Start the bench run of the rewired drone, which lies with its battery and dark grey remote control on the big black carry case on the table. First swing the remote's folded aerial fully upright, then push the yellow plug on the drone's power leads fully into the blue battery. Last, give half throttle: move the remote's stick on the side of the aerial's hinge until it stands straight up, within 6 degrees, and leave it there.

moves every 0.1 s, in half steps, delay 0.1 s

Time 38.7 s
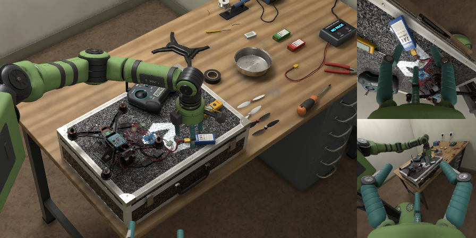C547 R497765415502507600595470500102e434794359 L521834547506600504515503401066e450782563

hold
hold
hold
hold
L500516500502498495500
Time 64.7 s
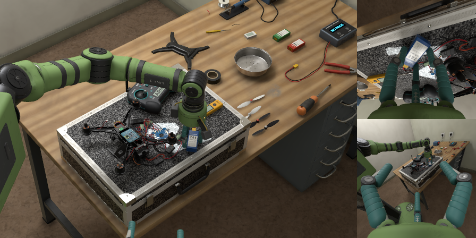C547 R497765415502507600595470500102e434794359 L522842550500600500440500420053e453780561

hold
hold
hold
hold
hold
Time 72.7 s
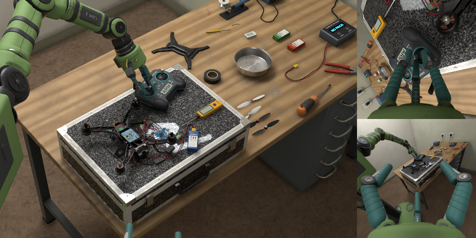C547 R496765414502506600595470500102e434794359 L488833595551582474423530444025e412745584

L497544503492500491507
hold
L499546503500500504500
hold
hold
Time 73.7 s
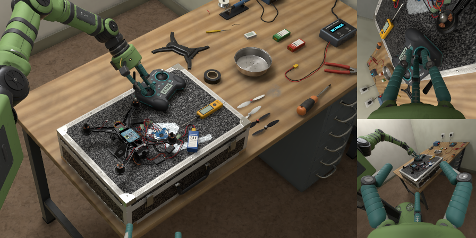C547 R496765414502506600595470500102e434794359 L488833595560574469427535441022e410747584

L497540503496502500500
hold
hold
L498538501
hold
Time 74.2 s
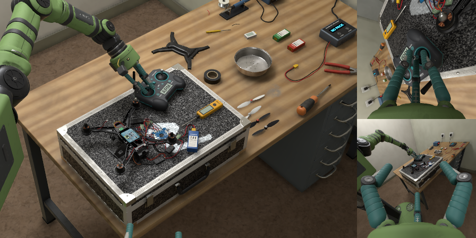C547 R496765414502506600595470500102e434794359 L487833596563570467428536440021e410748584

hold
hold
L500532500506502515510
L502524499510502522507
L502508499510502522500
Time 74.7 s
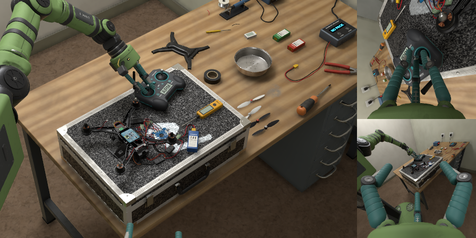C547 R496765414502506600595470500102e434794359 L487833596563571467428536441023e410748584

L500492500508500518500
L500486500509502520500
L500476500514504527500
L501450497517504534500
L501424497521504537511e509446490
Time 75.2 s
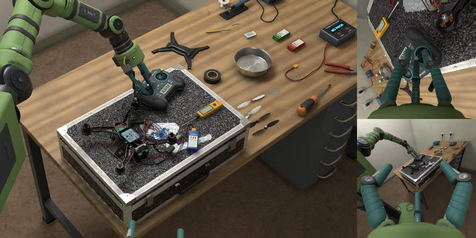C547 R497765416502507600595470500102e434794359 L488831596549582472422528444028e410743584

L502402499521502537500e505440487
L501392502518500531540
L500384504514500522540
L499384503507498512532
L500412500502500505500
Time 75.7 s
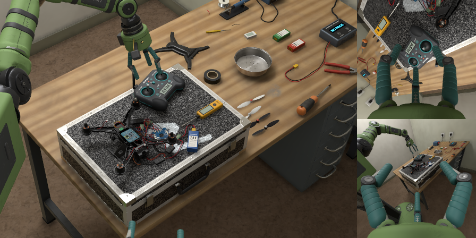C547 R497765416502507600595470500102e434794359 L488812596531594483416518448082e411732581

hold
hold
hold
hold
L500500500
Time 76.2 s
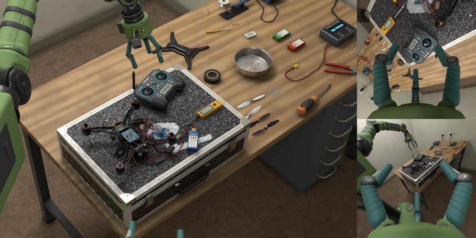C547 R497765416502507600595470500102e434794359 L488803595529594483416517448082e410727580

hold
hold
hold
hold
hold
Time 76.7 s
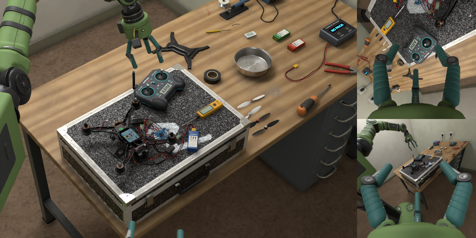C547 R497765415502507600595470500102e434794359 L488803595529594483416517448082e410727580

hold
hold
hold
hold
hold
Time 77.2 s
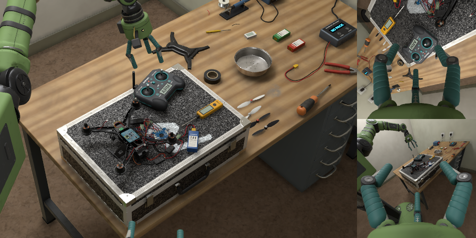C547 R497765415502507600595470500102e434794359 L488803595529594483416517448082e410727580

hold
hold
hold
hold
hold
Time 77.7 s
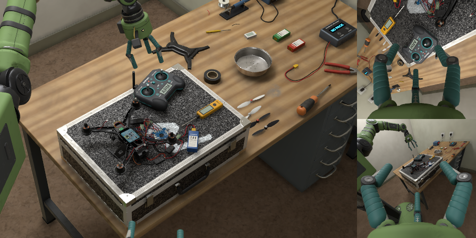C547 R497765415502507600595470500102e434794359 L488803595529594483416517448082e410727580

done
